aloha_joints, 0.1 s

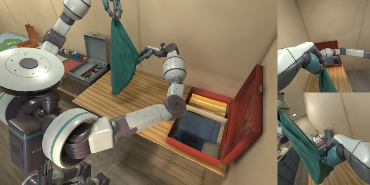R joints 107 36 -63 69 139 -77 -1, 790 -74 415, -63 60 -49, 64 76 10, 0, tips 17 55 150, 30 69 155, 5 71 155. L joints 136 28 -61 62 131 -95 -10, 706 52 715, -33 -28 -90, -29 94 -18, 0, tips 11 -59 148, 28 -62 152, 4 -74 156. Torso joints 437. Base. Camera -77 -621 1006, 62 41 -67, 51 -86 -4
[2.379, 0.484, -1.069, 1.088, 2.286, -1.652, -0.182, 0.00, 0.011, -0.059, 0.148, 0.028, -0.062, 0.152, 0.004, -0.074, 0.156, 1.867, 0.636, -1.097, 1.201, 2.427, -1.342, -0.016, 0.00, 0.017, 0.055, 0.150, 0.030, 0.069, 0.155, 0.005, 0.071, 0.155, 0.437, 0.000, 0.000, 0.000]

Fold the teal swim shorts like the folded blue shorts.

[2.379, 0.516, -1.077, 1.128, 2.243, -1.604, -0.156, 0.00, 0.025, -0.084, 0.137, 0.029, -0.045, 0.144, 0.006, -0.058, 0.148, 1.878, 0.662, -1.097, 1.226, 2.391, -1.309, -0.009, 0.00, 0.025, 0.083, 0.137, 0.029, 0.044, 0.143, 0.006, 0.057, 0.148, 0.437, 0.000, 0.000, 0.000]
